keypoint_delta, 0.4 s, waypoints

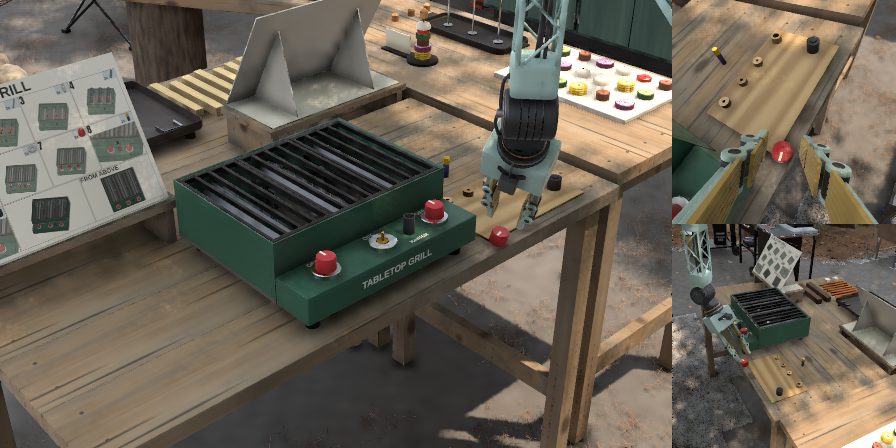R 321 962 1654, 4 85 53, 88 22 -41, 50. Base. Camera 1043, -1 51 86, 100 2 0

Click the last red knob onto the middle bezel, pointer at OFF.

R491543505501501499501501498 B500500500
